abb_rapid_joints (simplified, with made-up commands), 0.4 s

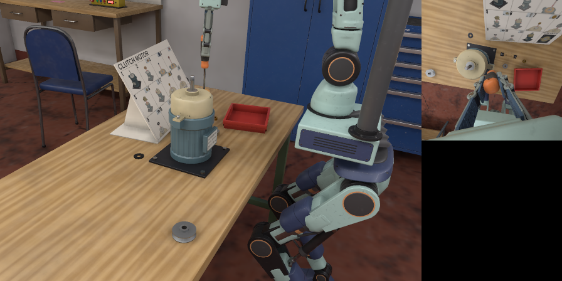R joints -9 2 9 103 -1 73 -7, 419 122 342, 5 1 -100, 43 -90 1, 30. Torso joints 264. Base. Camera -41 1136 606, 35 -82 -46, -91 -41 4
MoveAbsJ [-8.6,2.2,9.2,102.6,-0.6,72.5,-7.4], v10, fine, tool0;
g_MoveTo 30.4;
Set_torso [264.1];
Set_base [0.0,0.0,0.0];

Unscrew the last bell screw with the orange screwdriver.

MoveAbsJ [-6.5,3.2,9.7,102.0,1.6,73.1,-63.0], v30, fine, tool0;
g_MoveTo 0.0;
Set_base [-0.1,0.2,0.0];
